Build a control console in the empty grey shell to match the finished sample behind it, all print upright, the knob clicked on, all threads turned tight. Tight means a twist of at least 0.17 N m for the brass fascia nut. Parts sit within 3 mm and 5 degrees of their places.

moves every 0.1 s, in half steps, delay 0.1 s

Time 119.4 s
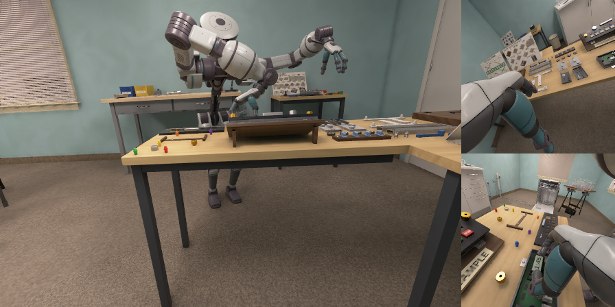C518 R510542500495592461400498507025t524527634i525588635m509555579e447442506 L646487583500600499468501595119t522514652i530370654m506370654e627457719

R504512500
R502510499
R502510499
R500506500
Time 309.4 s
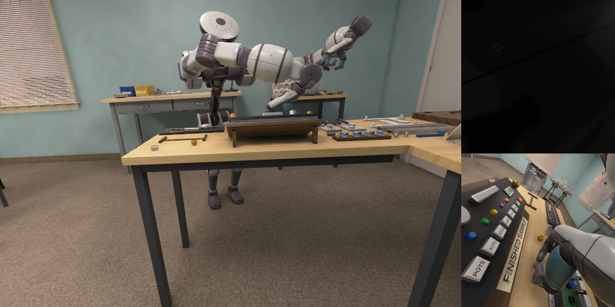C518 R545548477495600502403495525000t524544634i527568636m509554583e477463508 L646487580500600500600500494012t524464633i526419635m509446593e646469673

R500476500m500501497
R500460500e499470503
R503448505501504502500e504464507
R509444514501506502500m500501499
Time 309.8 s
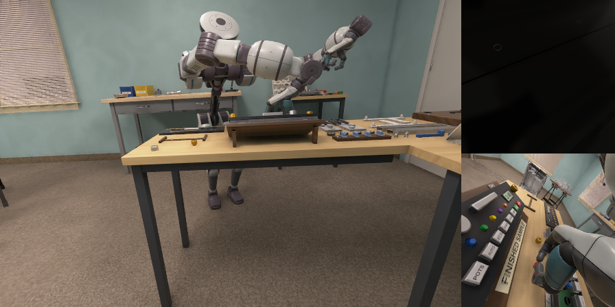C518 R545545477495600502403495525000t524544634i527568636m509555580e476460508 L646487580500600500600500494012t524464633i526419635m509446593e646469673

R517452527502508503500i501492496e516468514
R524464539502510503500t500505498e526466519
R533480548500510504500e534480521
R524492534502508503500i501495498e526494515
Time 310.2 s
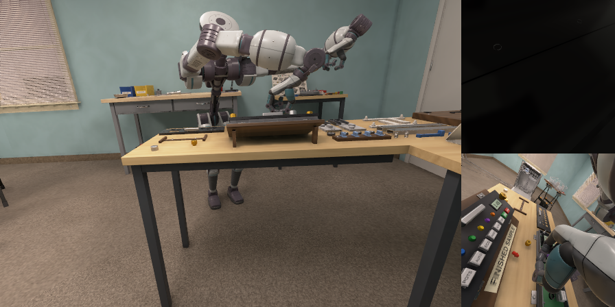C518 R549533483494600503405493531000t525548632i528563634m509556579e480453511 L646487580500600500600500494012t524464633i526419635m509446593e646469673

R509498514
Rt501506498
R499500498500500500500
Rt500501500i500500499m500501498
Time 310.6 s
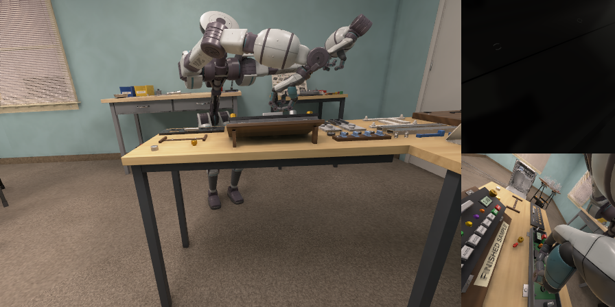C518 R552532487492600504406491534000t524548632i528563634m509556579e483452512 L646487580500600500600500494012t524464633i526419635m509446593e646469673

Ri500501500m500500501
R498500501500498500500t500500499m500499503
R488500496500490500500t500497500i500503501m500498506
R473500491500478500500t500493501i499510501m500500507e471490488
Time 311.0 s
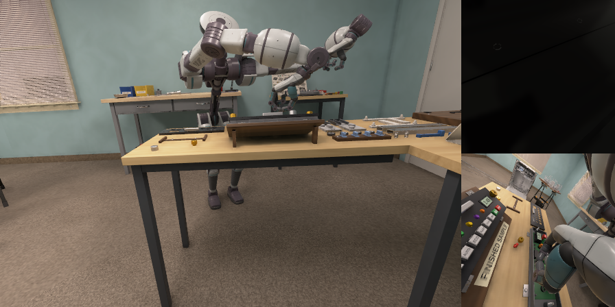C518 R552532487492600503406491534000t524548633i528565635m509556580e483451512 L646487580500600500600500494012t524464633i526419635m509446593e646469673

R458498486502456499500t500490501i498514500m500500508e447488476 Le501500502
R447496484502434499500m500501508
R445494485499424498500m500500506
R449496487499422498500m500499504
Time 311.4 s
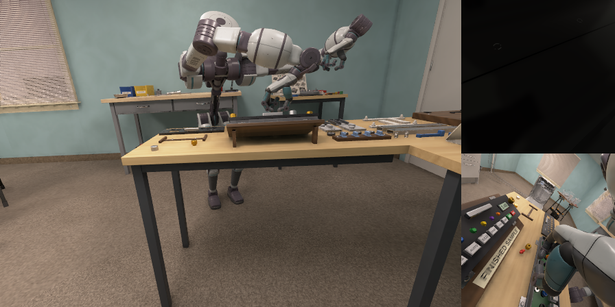C518 R543532484492600502400492502007t524539633i526578635m509555589e473448508 L646487580499600500600501494012t524464633i526419635m509446593e646469673

R451498486501422497500i500499500m500499502
R450502484501422497500i500499500
R448510485499422498500t500501500e401462489
R451522486499424498500e402472491
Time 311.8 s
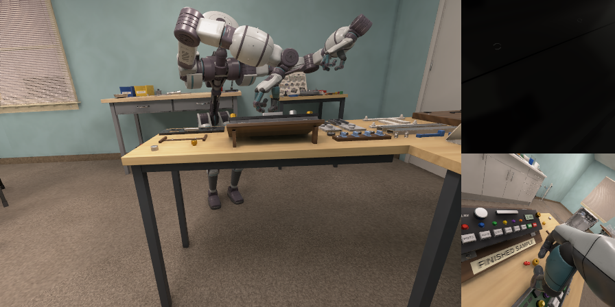C518 R534531482494600498413494452009t524537633i526579635m509554593e454438505 L646487580499600500600501494012t524464633i526419635m509446593e646469673

R463540490501440497500e421492491
R477552493501458497500e446514489
R491548496501480497500e476518492
R499530498e494516494
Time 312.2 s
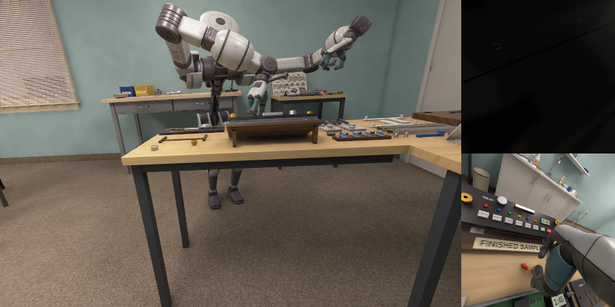C518 R524539479496600496450494414008t524538633i526579635m509554593e438436503 L646487580500600500600500494012t524464633i526419635m509446593e646469673

R500512500499500498500
hold
hold
hold
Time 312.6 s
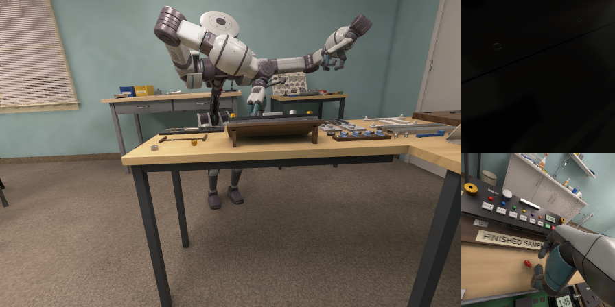C518 R524543479498600495452495412008t524538633i526579635m509554593e437438502 L646487580500600500600500494012t524464633i526419635m509446593e646469673

hold
R504508495500502500500
R508518490500504500500
R509532487501506502500
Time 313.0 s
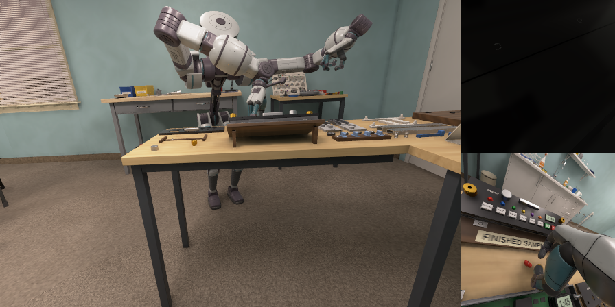C518 R524544478498600495451495413008t524538633i526579635m509554593e438439502 L646487580500600500600500494012t524464633i526419635m509446593e646469673

R509538487501506502500
R506530491500504500500
R502518496
R500508500
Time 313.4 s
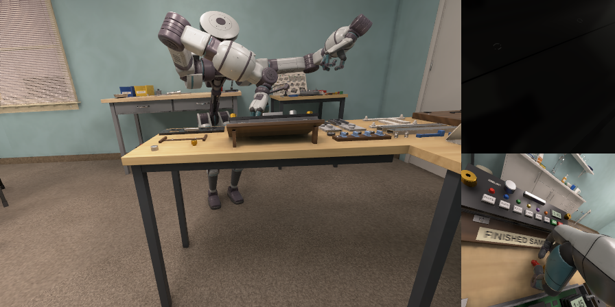C518 R526551476497600496448495415008t524538633i526579635m509554593e441444501 L646487580500600500600500494012t524464633i526419635m509446593e646469673

hold
hold
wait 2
R500502500
R500504500
